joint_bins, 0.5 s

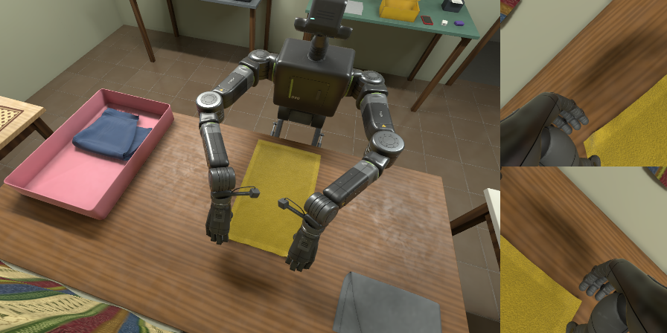R joints 98 20 -90 53 78 -64 28, 705 -138 58, -17 0 -99, 98 14 -17, 47, tips 15 16 125, 21 78 125, 4 78 125, -13 78 122, -28 80 109. L joints 100 14 -95 49 80 -63 33, 709 101 58, -17 0 -99, -98 10 17, 46, tips 15 -16 124, 21 -77 126, 4 -77 125, -13 -77 122, -27 -80 110. Torso joints 186. Base. Camera 972 16 870, -55 -16 -82, -31 95 2

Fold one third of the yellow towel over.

135 131 124 134 131 130 132 124 128 128 128 128 128 128 128 128 128 128 128 128 128 128 128 135 131 126 135 128 128 132 122 128 128 128 128 128 128 128 128 128 128 128 128 128 128 128 128 128 128 128
